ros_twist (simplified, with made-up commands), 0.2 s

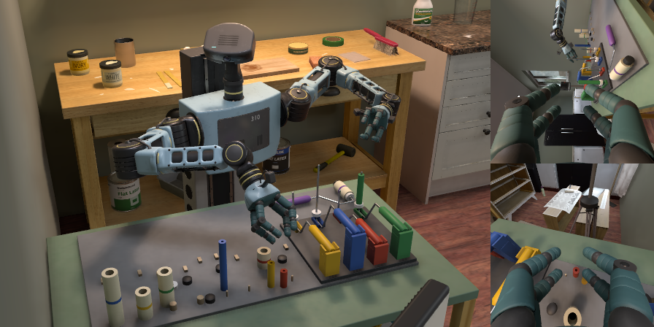R 654 -227 153, 81 5 -59, 6 -100 0, 30, tips 19 -24 131, 19 23 131, -19 23 131, -19 -23 131. L 363 309 177, 49 -87 -1, -2 0 -100, 34, tips 18 26 131, 19 -25 130, -19 -25 131, -19 25 131. Base. Camera 1610 -910 950, -76 46 -46, 53 85 -1

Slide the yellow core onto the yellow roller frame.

right_twist: {linear: {x: 0.028, y: -0.079, z: -0.082}, angular: {x: 0.01, y: 0.01, z: -0.03}}
right_gripper: {position: 0.030}
right_thumb: {thumb_x: 0.000, thumb_y: 0.000, thumb_z: 0.000}
right_index: {index_x: 0.000, index_y: 0.000, index_z: 0.000}
right_middle: {middle_x: 0.000, middle_y: 0.000, middle_z: 0.000}
right_ring: {ring_x: 0.000, ring_y: 0.000, ring_z: 0.000}
left_twist: {linear: {x: 0.000, y: 0.000, z: 0.000}, angular: {x: 0.00, y: 0.00, z: 0.00}}
left_gripper: {position: 0.035}
left_thumb: {thumb_x: 0.000, thumb_y: 0.000, thumb_z: 0.000}
left_index: {index_x: 0.000, index_y: 0.000, index_z: 0.000}
left_middle: {middle_x: 0.000, middle_y: 0.000, middle_z: 0.000}
left_ring: {ring_x: 0.000, ring_y: 0.000, ring_z: 0.000}
cmd_vel: {linear: {x: 0.000, y: 0.000}, angular: {z: 0.00}}
